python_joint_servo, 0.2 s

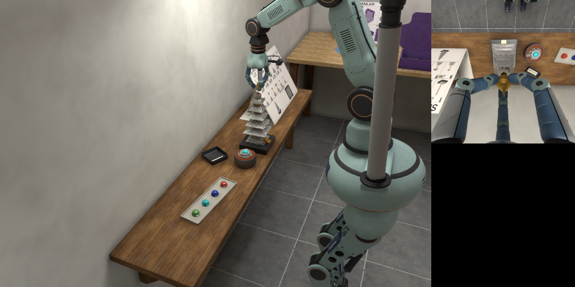R joints 18 15 104 1 56 -78, 436 -142 298, -1 -1 -100, 50 87 -1, 20, tips 0 -17 146, 16 10 146, -15 9 145. Torso joints 309. Base. Camera -70 1236 961, 39 -74 -54, -90 -44 -5
arm.servo_j([0.310, 0.270, 1.817, 0.019, 0.974, -1.367])
arm.gripper.move(0.020)
arm.move_thumb(0.000, -0.017, 0.146)
arm.move_index(0.016, 0.010, 0.146)
arm.move_middle(-0.015, 0.009, 0.145)
torso.move(0.309)
base.move(0.000, 0.000, 0.000)

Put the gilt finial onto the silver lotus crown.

arm.servo_j([0.310, 0.280, 1.829, 0.017, 0.954, -1.366])
arm.gripper.move(0.005)
arm.move_thumb(0.000, -0.011, 0.143)
arm.move_index(0.008, 0.004, 0.142)
arm.move_middle(-0.007, 0.004, 0.141)
